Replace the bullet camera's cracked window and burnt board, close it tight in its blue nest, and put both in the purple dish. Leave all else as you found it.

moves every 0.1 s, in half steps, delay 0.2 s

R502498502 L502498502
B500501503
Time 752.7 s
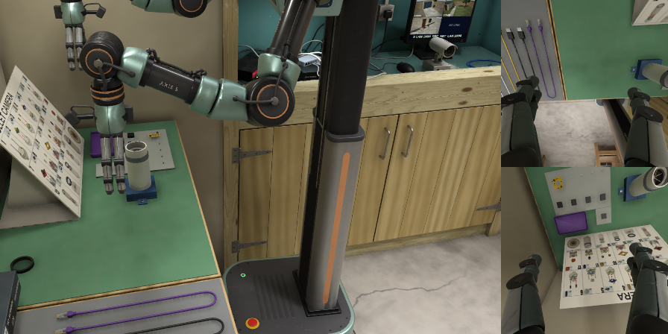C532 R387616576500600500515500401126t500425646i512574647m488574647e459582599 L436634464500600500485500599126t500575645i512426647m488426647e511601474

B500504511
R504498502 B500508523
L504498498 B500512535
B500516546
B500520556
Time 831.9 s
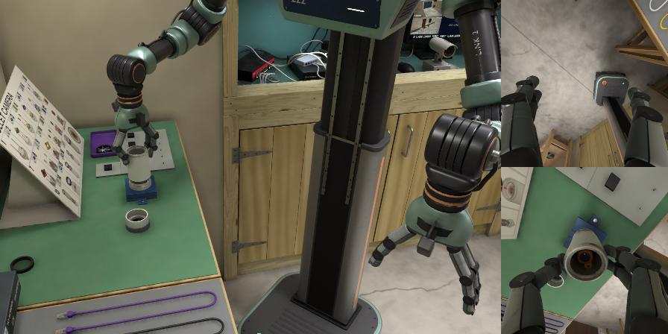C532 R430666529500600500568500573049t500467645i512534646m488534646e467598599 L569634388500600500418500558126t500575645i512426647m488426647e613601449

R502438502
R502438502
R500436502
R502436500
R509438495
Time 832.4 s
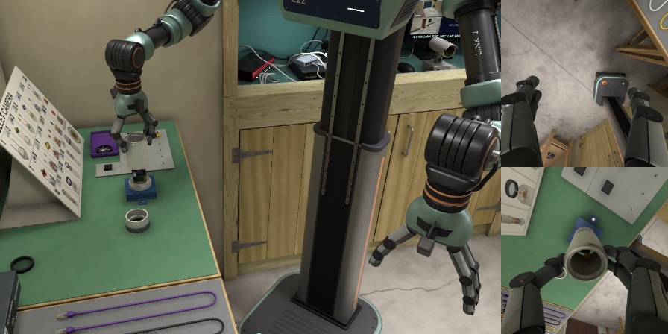C532 R430654529500600500568500573049t500467645i512534646m488534646e458589603 L569634388500600500418500558126t500575645i512426647m488426647e613601449

R517446488500502500500
R531478473500506500500
R542512460500510500500
R553536451500512500500
R560544446500514500500
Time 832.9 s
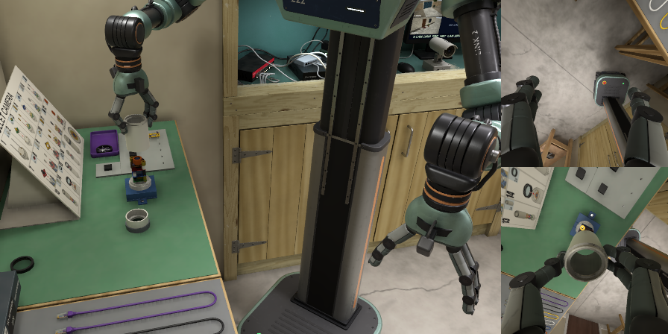C532 R434643525500600500570500571049t500467645i512534646m488534646e460593599 L569634388500600500418500558126t500575645i512426647m488426647e613601449

R565550441500514500500
R565554441500514502500
R560560444500512502500
R549574457500510500500
R538586468500508500500
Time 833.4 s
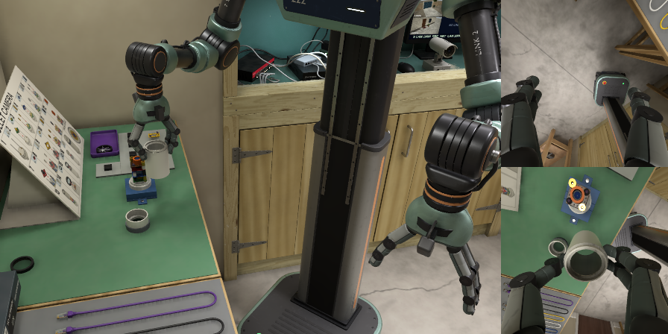C532 R449656510500600500578500563049t500467645i512534646m488534646e490614576 L569634387500600500418500558126t500575645i512426647m488426647e613601449

R524584478500506500500
R518570486500504502500
R509552493
R504532498
R500514502
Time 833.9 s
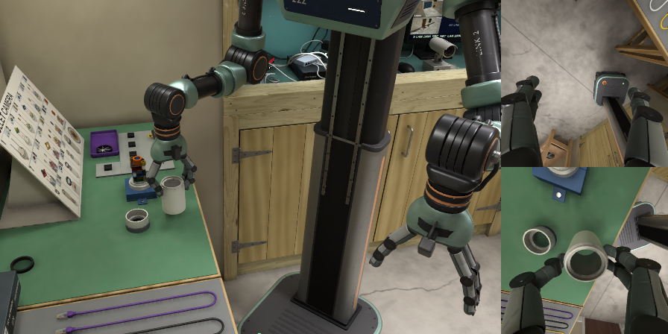C532 R456676503500600501581500558049t500467645i512534646m488534646e502616568 L569634387500600500418500558126t500575645i512426647m488426647e613601449

hold
hold
Rt500520495i500484497m500483497
Rt500503500i500497500m500497500
Rt500499500i500501500m500501500
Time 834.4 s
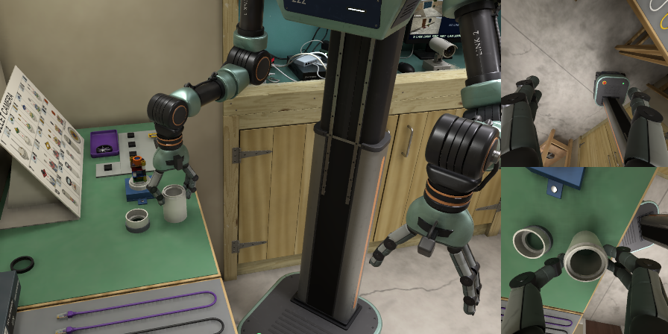C532 R456679503499600501581500558051t500466645i512535646m488535647e502616568 L569634387500600500418500558126t500575645i512426647m488426647e613601449

R502494502t500498500i500502500m500502500
R500474502t500497500i500503500m500503500
R500452502t500494500i500506500m500506500
R500440502t500492500i500507500m500507500
R502444502t500494500i500504500m500504500
R500466502
R500486502
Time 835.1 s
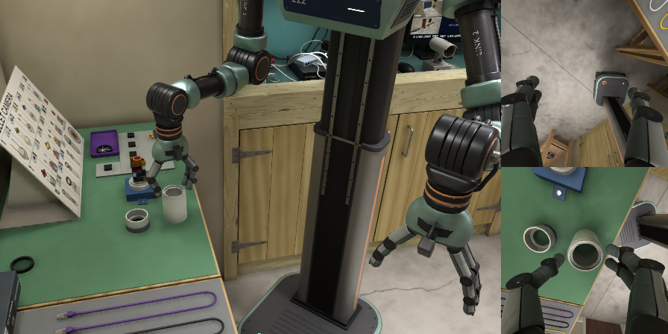C532 R457670503499600501581500558065t500459645i512541646m488541647e502616568 L569634387500600500418500558126t500575645i512426647m488426647e613601449

hold
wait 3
Rt500498501i500502501m500502501
Rt500490503i500510502m500510502
Rt500480503i500521502m500520502
Rt500473500i500526500m500523500
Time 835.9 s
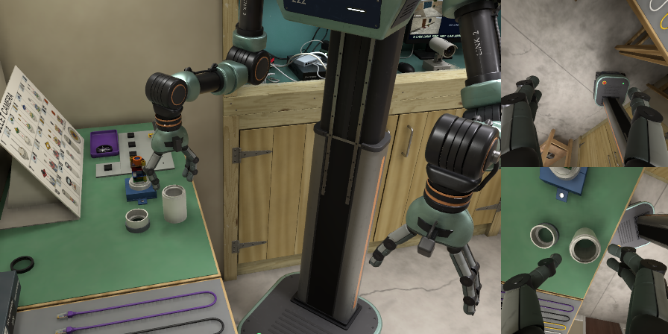C532 R457667503499600501581500558069t500456645i512542647m488542647e502616568 L569634387500600500418500558126t500575645i512426647m488426647e613601449

Rt500481499i500521499m500523498
Rt500486497i500513498
hold
Rt500497499
hold
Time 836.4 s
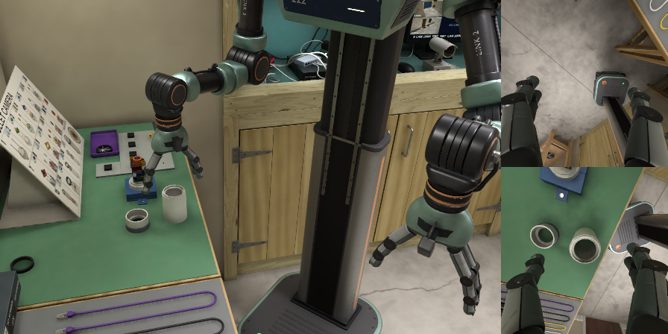C532 R457667503499600501581500558126t500427646i512572647m488573647e502616568 L569634387500600500418500558126t500575645i512426647m488426647e613601449

R495496508500514500500t500509500i500493500m500492500
R488492515500536498500t500512500i500489500m500488500
R480488522500558498500t500511499i500490499m500489499
R473484529498576500500t500508499i500490499m500490499
R468482533498588500500t500507500i500490500m500489500
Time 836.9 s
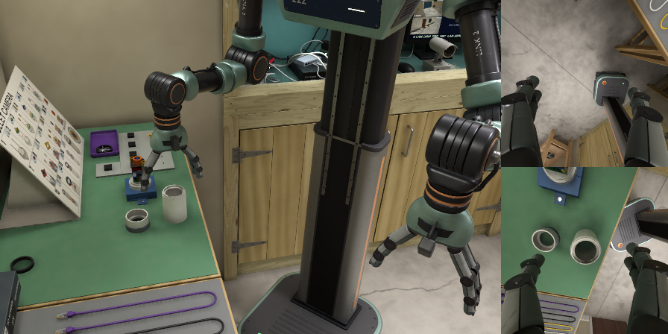C532 R456666504500600501587500548117t500433646i512567648m488567647e500616569 L570634387500600500418500558126t500575645i512426647m488426647e613601449

R468482535500594498500t500506500i500489500m500488500
R468482535500596498500t500506500i500488500m500488500
R470482535500594498500t500507500i500489499m500488497
R470484533498592498500t500507500i500489494m500488492
R468488533498594500500t500508500i500488488m500487486
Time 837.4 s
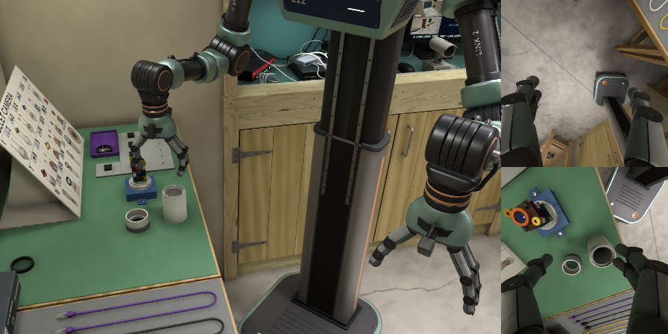C532 R447662512501600500594499467087t500445646i512549647m488548646e484611582 L569634388500600500418500558126t500575645i512426647m488426647e613601449

R468494535500594500500t500508498i500487485m500488487
R470500535500594500500t500509494i500489489m500489491
R470504533498596500500t500509491i500490494m500491496
R470506533498598500500t500510488i500497498m500497499
R468504535498596500500t500511489i500496500m500497500
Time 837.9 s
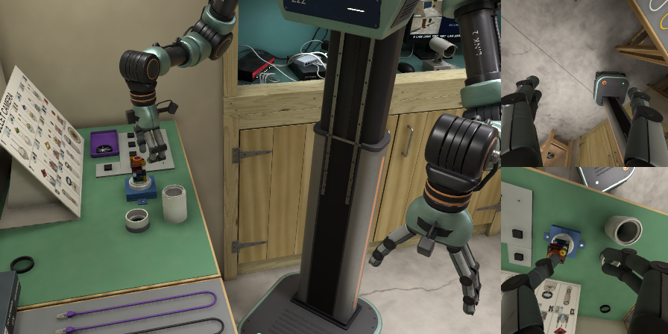C532 R439660520501600498539498408055t500457642i512530631m488529631e473603594 L569634388500600500418500558126t500575645i512426647m488426647e613601449

R470504535498594500500t500510492
R473504529498582500500t500508496
R479504524500566500500t500501502i500499500m500498500
R486500515500544500500t500501502i500493498m500493498
R497498508t500502500i500499500m500499500
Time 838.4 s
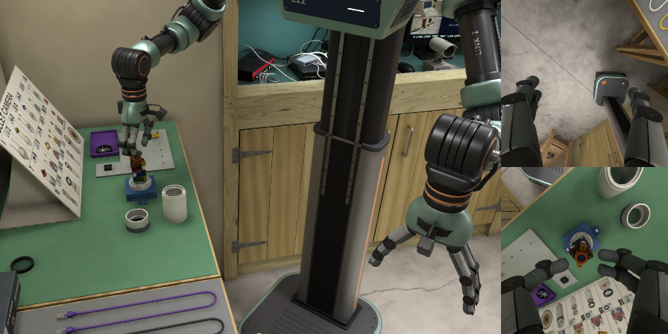C532 R431662528499600497461497408035t500472629i512525631m488525631e465595602 L569634388500600500418500558126t500575645i512426647m488426647e613601449

Rm500501500
R502498502500500502500i500503501
hold
R502500500500500500500
hold
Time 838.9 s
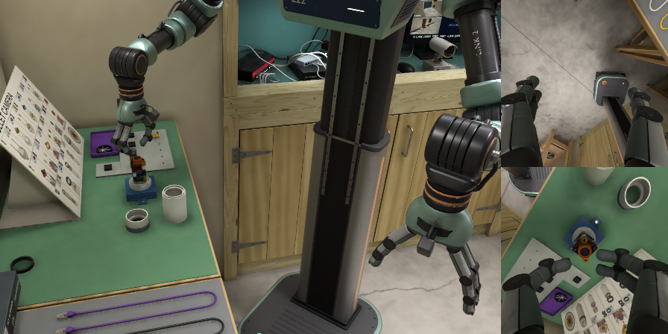C532 R430662530498600497449497414032t500474630i512524631m488523630e464593603 L569634388500600500418500558126t500575645i512426647m488426647e613601449

hold
hold
hold
R502516502500498500500
R502534502
R502540500500498500500
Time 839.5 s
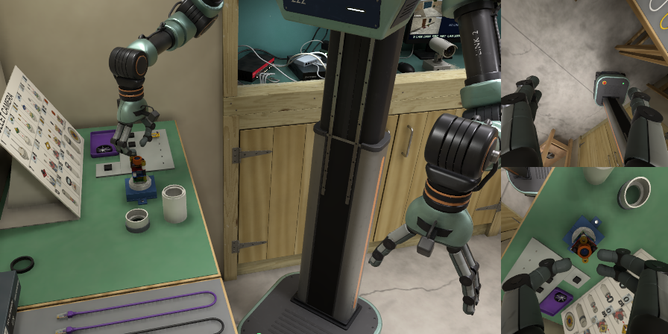C532 R430662529499600497450497414032t500474630i512524631m488524630e465595602 L569634388500600500418500558126t500575645i512426647m488426647e613601449

R502532500
R502518500
R502506502
hold
hold
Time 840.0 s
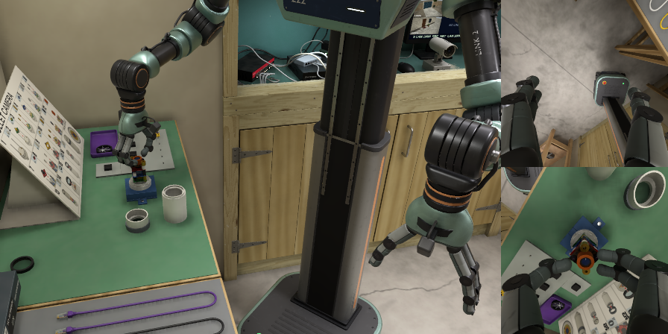C532 R430671529499600497451497413033t500474630i512524631m488524630e470599599 L569634387500600500418500558126t500575645i512426647m488426647e613601449

Rt500509500i500491500m500492500
Rt500502500i500499500m500499500
Rt500503499i500498499m500498500
Rt500502500i500495500m500495500
Ri500495500m500495500
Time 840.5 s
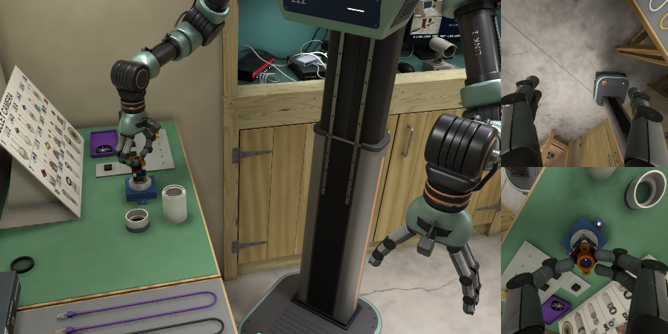C532 R430671529499600497451497413025t500479630i512521631m488521630e470599599 L569634388500600500418500558126t500575645i512426647m488426647e613601449

Rt500503500i500495500m500495500
Rt500504500i500495500m500495500
hold
Rt500500499i500499499m500499499
Rt500501498i500498498m500498498
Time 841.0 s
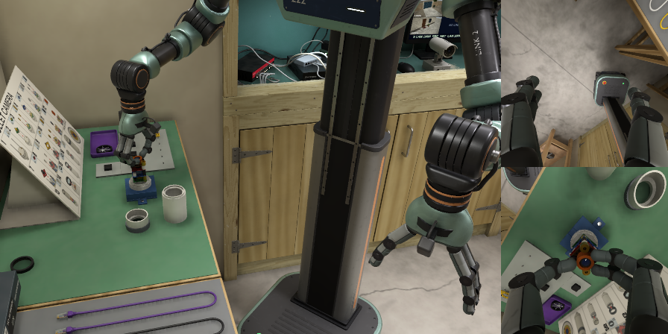C532 R430670529499600497451497413016t500482630i512515631m488515631e470599599 L569634388500600500418500558126t500575645i512426647m488426647e613601449

hold
Rt500504499i500497499m500497499
hold
Rt500503499
hold
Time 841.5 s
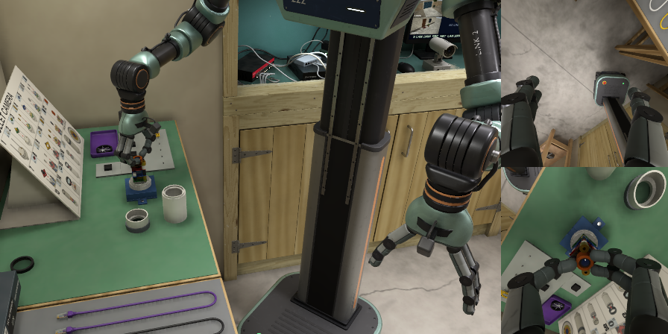C532 R430670529499600497451497413016t500482629i512515631m488515630e470599599 L569634388500600500418500558126t500575645i512426647m488426647e613601449

hold
hold
R502488502
R502476502
R502468502
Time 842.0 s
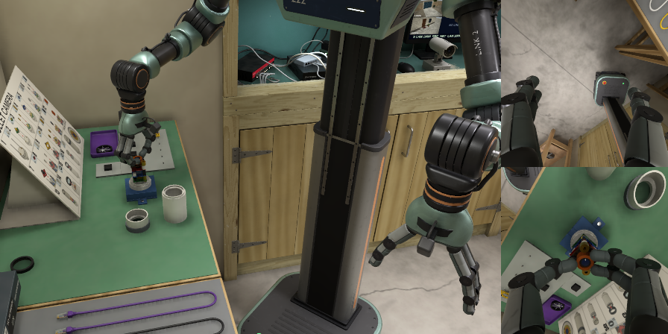C532 R430670529499600497451497413016t500482629i512515631m488515631e469598600 L569634387500600500418500558126t500575645i512426647m488426647e613601449

R500468502
R490468495500494500500
R477468488500486500500
R453488471500472500500
R434516461500460500500
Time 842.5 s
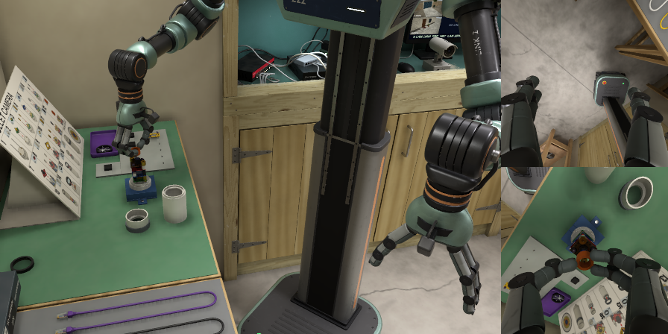C532 R428662528499600497455497411016t500482629i512515631m488515631e464595601 L569634388500600500418500558126t500575645i512426647m488426647e613601449

R435542453500456500500
R447560450500458500500
R471578449500466500500
R493590453500474502500
R506592458500480502500
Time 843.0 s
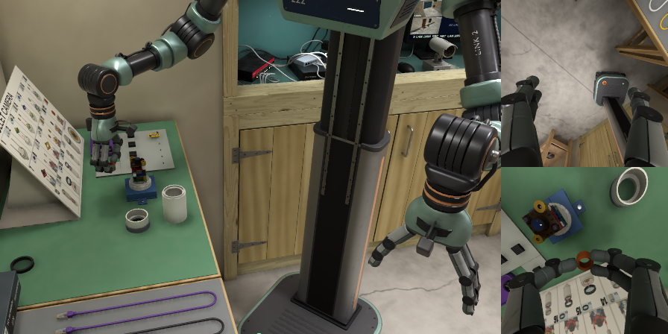C532 R413674516501600497487497401016t500482629i512515631m488515631e464604578 L569634387500600500418500558126t500575645i512426647m488426647e613601449

R508584467500484502500
R504564478500490502500
R501544490500494502500
R500522498
hold
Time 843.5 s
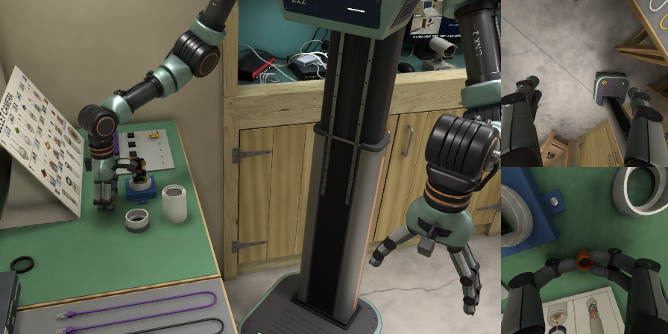C532 R414693508501600497500497400016t500482629i512515631m488515631e468608562 L569634387500600500418500558126t500575645i512426647m488426647e613601449

R502498502
hold
Rt500502499i500498499
Rt500501500i500499500m500499500
R500498502500498500500t500499500i500501500m500501500
Rt500498500i500502500m500502500
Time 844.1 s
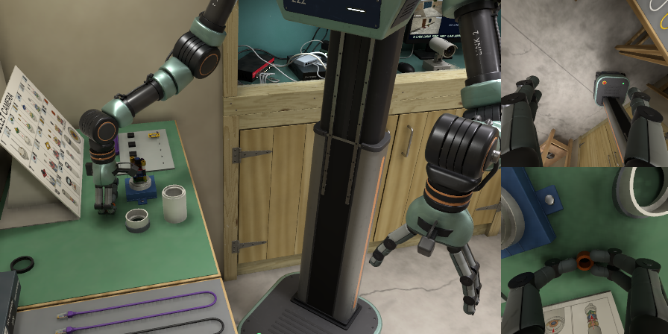C532 R414694508501600497500497400016t500481629i512515631m488515631e468608562 L569634387500600500418500558126t500575645i512426647m488426647e613601449

R500498502498500500500t500496500i500504500m500504500
R502498502498502500500t500495500i500505500m500505500
R502496502t500497500i500506500m500505500
R502486502m500504500
R500476502
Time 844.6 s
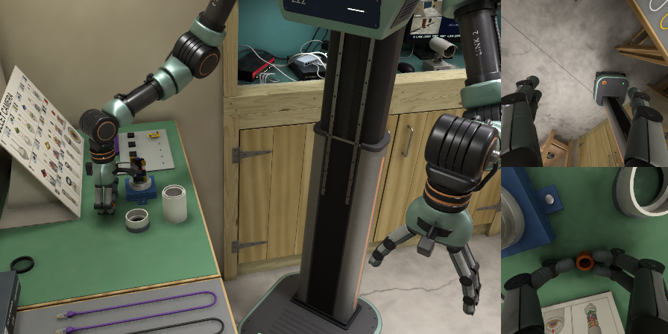C532 R414694508501600497500497400026t500477629i512520631m488520631e468608562 L569634388500600500418500558126t500575645i512426647m488426647e613601449

R502472502
R502476502
R502484500
hold
hold
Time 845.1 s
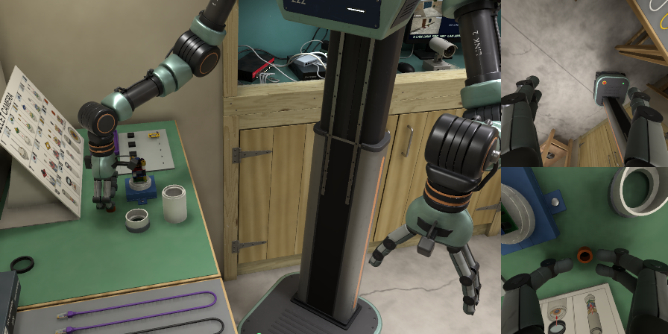C532 R414689508501600497500497400029t500476629i512523631m488522631e468608564 L569634388500600500418500558126t500575645i512426647m488426647e613601449

hold
hold
R496478516500514500500t500506500i500496500m500496500
R493456531500530500500t500507500i500495500m500495500
R487436547500544500500i500495500m500495500
R488428555500552500500t500499500i500499500m500499500
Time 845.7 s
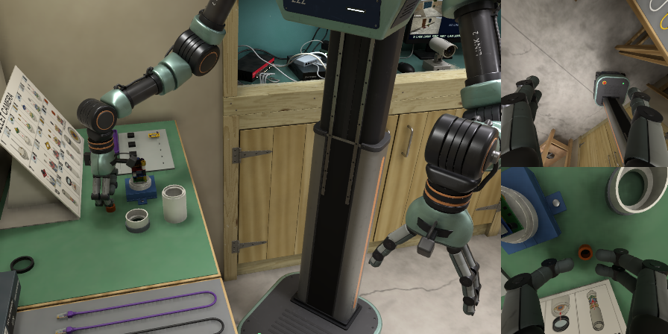C532 R413684511500600497490497401022t500480629i512520631m488520631e467607569 L569634387500600500418500558126t500575645i512426647m488426647e613601449

R492428559500562500500t500500499i500498499m500498499
R500438560500568500500t500501500i500497500m500498500
R513450564500576500500t500500499i500498499m500498499
R525462563500580500500t500502499i500497499m500497499
R542478557500582500500t500501500i500499500m500499500
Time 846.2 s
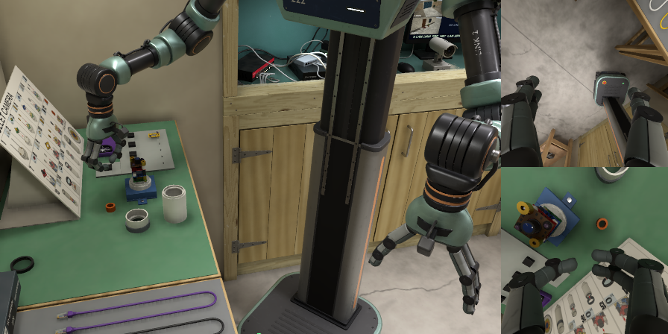C532 R412668526498600497439497421017t500482629i512516630m488517630e461598590 L569634388500600500418500558126t500575645i512426647m488426647e613601449

R551488552500580500500t500502500i500498500m500498500
R552496542500566498500t500500501i500500501m500500501
R539498528500548498500t500500501
R522498516500528500500
R507498507
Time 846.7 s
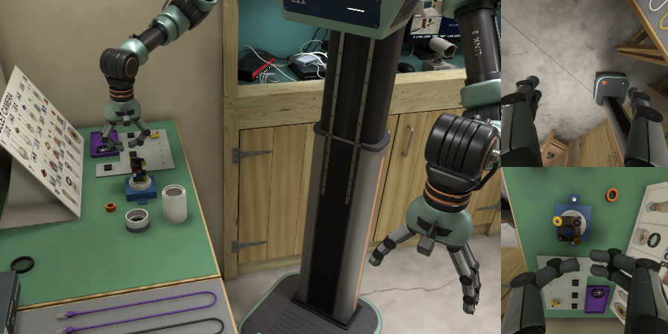C532 R423665537497600499405497470014t500483629i512515631m488515631e461588606 L569633388500600500418500558126t500575645i512426647m488426647e613601449

hold
hold
hold
hold
hold
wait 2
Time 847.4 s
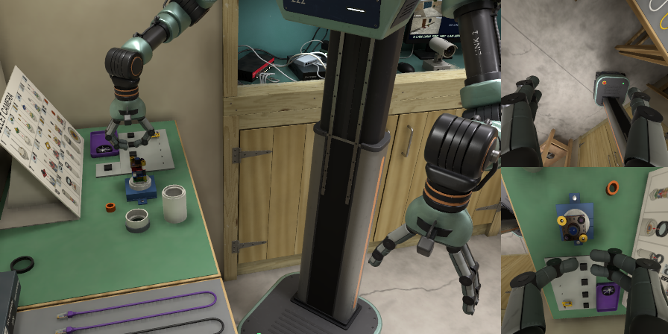C532 R424665538497600499403497474015t500483630i512515631m488515631e461587607 L569634388500600500418500558126t500575645i512426647m488426647e613601449

R508508485
R511518469
R511526473
R505530487500500500500
R502520498
R502508502
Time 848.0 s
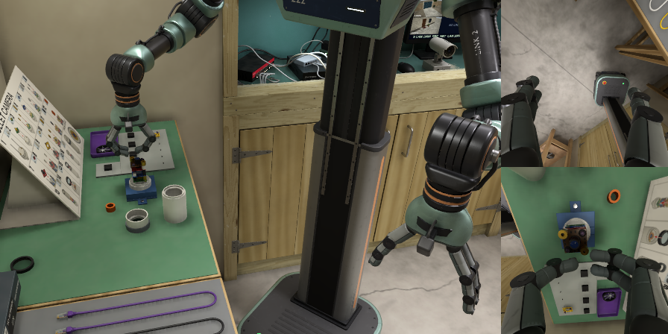C532 R426670533497600499403497474015t500483630i512515631m488515631e467596601 L569634387500600500418500558126t500575645i512426647m488426647e613601449

hold
hold
Rt500504500i500496500m500496500
Rt500505500i500495500m500495500
Ri500495500m500495500
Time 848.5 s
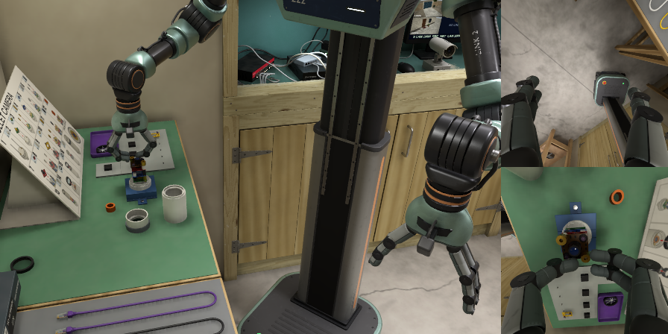C532 R426672533497600499403497474014t500484629i512515631m488515631e467597601 L569634388500600500418500558126t500575645i512426647m488426647e613601449

Rt500504500i500500499m500495500
Rt500503500m500495500
Rt500498500m500495500
Rt500500499i500498499m500499499
Rt500504497i500495498m500498498
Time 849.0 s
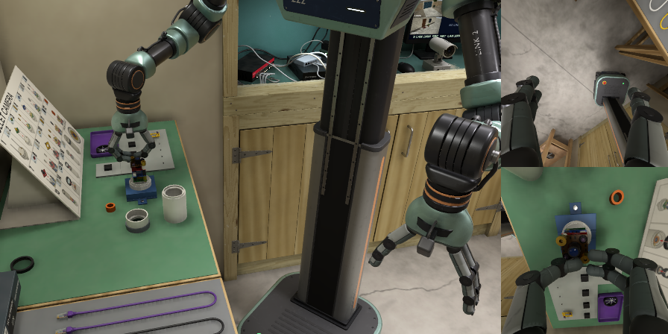C532 R426672533497600499403497474004t500489630i512513631m488508631e468597601 L569634388500600500418500558126t500575645i512426647m488426647e613601449

Rt500508495i500492497m500496496
Rt500505497i500495498m500497498
R500498502500498500500t500505497i500494498
R500498502500488500500i500493497m500499500
R500498502500474500500t500506497
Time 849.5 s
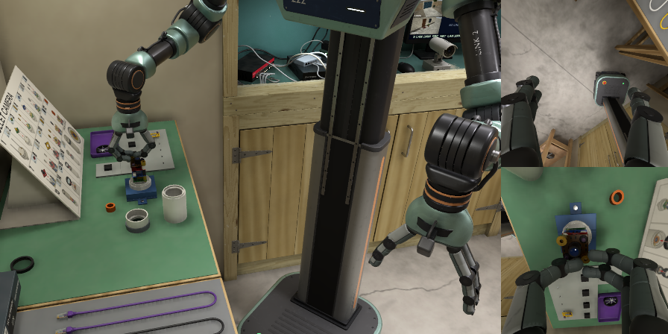C532 R426672533497600499404497474001t500490629i512513630m488504628e467597601 L569634388500600500418500558126t500575645i512426647m488426647e613601449

R498498500500442500500i500492497m500499500
R496498500500412500500m500499500
R496498500500394500500t500507496
R496498500500398500500i500491496m500498500
R498498500500432500500
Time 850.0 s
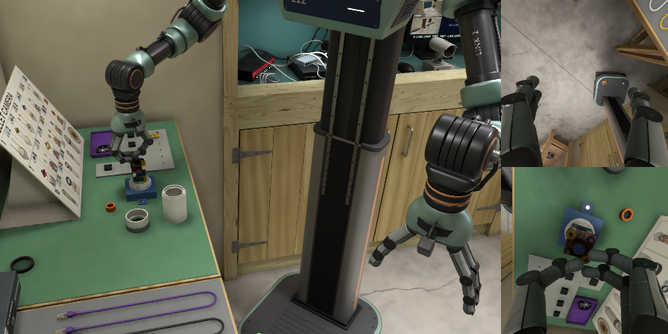C532 R425672533498600498432497426000t500490629i512512631m488503628e467596601 L569634388500600500418500558126t500575645i512426647m488426647e613601449

R498498500500472500500t500508495i500490495m500498499
hold
hold
Ri500489495
hold
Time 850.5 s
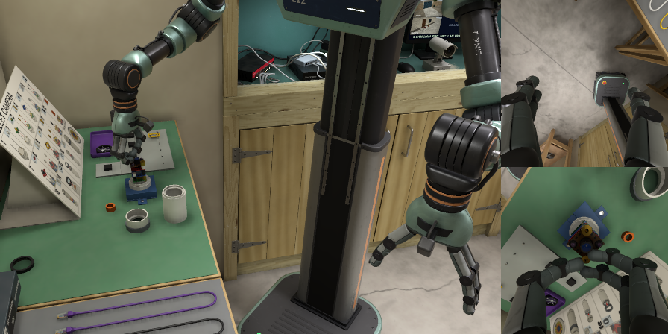C532 R424672532499600497457497410000t500490629i512513631m488501628e466596600 L569634388500600500418500558126t500575645i512426647m488426647e613601449

Rt500509495m500498499
Rt500507496i500491496m500499499
R502500502500498500500t500502499i500497499m500499500
Rt500499500i500501500m500501500
Rt500497500i500502500m500503500
R502496502500502500500t500496500i500504500m500504500
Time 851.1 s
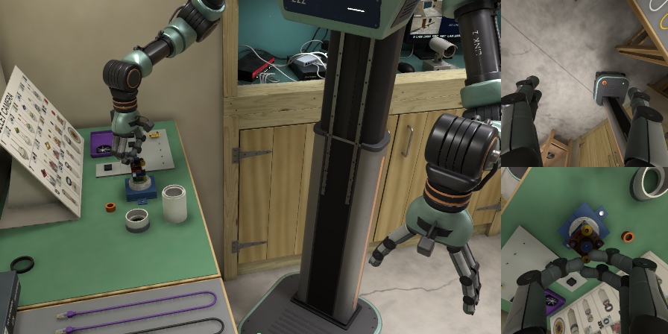C532 R425672532499600497458497409000t500490630i512513632m488501628e466596600 L569634388500600500418500558126t500575645i512426647m488426647e613601449

R502476502500508500500t500495500i500505500m500505500
R504458502500518500500t500495500m500510502
R508462503500550500500i500500499m500510502
R512476505500584500500m500508502
R513488507500604498500
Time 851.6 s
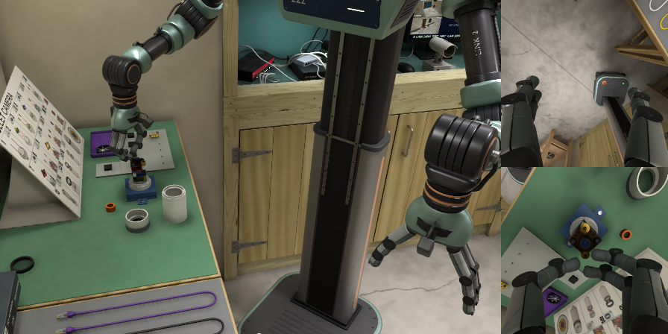C532 R425666532499600498449497414012t500484630i512518632m488509628e463593603 L569634388500600500418500558126t500575645i512426647m488426647e613601449

R513492505500610498500m500502501
R515494506500612498500i500499500
R515494506500616498500m500501501
R513494507500614498500
R513496507500616498500
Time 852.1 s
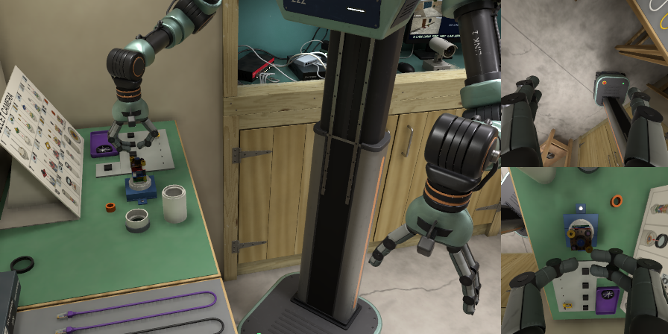C532 R428664534498600499402498481015t500483630i512516631m488515630e463592604 L569634388500600500418500558126t500575645i512426647m488426647e613601449

R515496508500616500500
R513494505500610500500
R512494505498592500500
R510496505498570500500
R506498505500540500500
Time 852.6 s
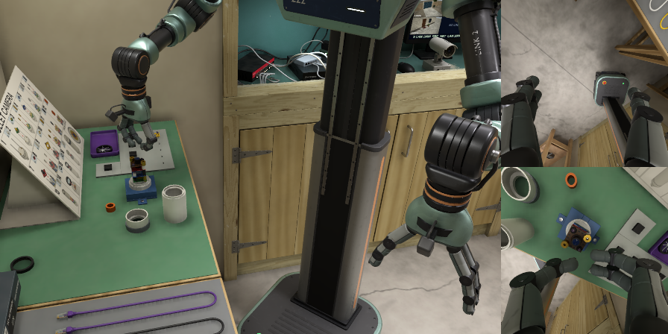C532 R431663535500600500437499578015t500483630i512516631m488515631e463590607 L569634388500600500418500558126t500575645i512426647m488426647e613601449

hold
hold
hold
hold
Rt500501507i500489503m500489503
Rt500513507i500507507m500507507
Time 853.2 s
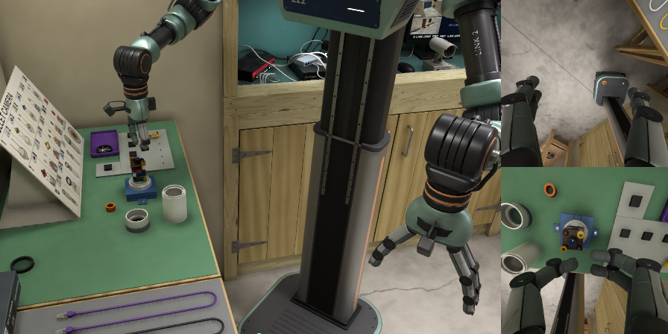C532 R432663535500600500458500591015t500483630i512516631m488515631e463590607 L569634388500600500418500558126t500575645i512426647m488426647e613601449

Rt500515505i500520507m500520507
Rt500518500i500523507m500523507
Rt500511499i500520505m500521505
Rt500506500i500513504m500514504
Ri500511503m500511503
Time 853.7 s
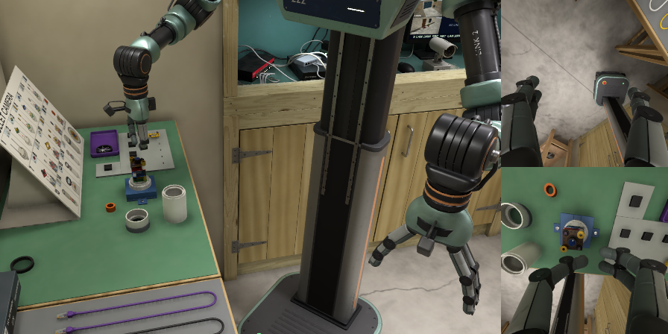C532 R432663535500600500458500591015t500499636i512531640m488531640e463590607 L569634388500600500418500558126t500575645i512426647m488426647e613601449

Rt500500501i500510503m500509503
Rt500498503i500509503m500509503
Rt500496505i500508502m500508502
Rt500496504i500508502m500508502
hold
